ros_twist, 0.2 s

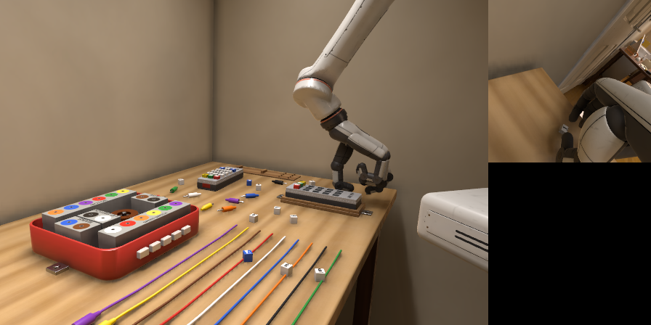R 477 73 18, 1 0 -100, -43 -90 -1, 12, tips 25 43 154, 25 90 157, 9 62 105, -14 57 94, -30 56 84. Base. Camera -249 635 281, 92 -32 -21, -32 -95 3

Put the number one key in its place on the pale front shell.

twist: {linear: {x: 0.000, y: -0.001, z: -0.003}, angular: {x: -0.01, y: -0.01, z: -0.01}}
gripper: {position: 0.012}
thumb: {thumb_x: 0.000, thumb_y: 0.000, thumb_z: 0.000}
index: {index_x: 0.000, index_y: 0.000, index_z: 0.000}
middle: {middle_x: 0.000, middle_y: 0.000, middle_z: 0.000}
ring: {ring_x: 0.000, ring_y: 0.000, ring_z: 0.000}
little: {little_x: 0.000, little_y: 0.000, little_z: 0.000}
cmd_vel: {linear: {x: 0.000, y: 0.000}, angular: {z: 0.00}}
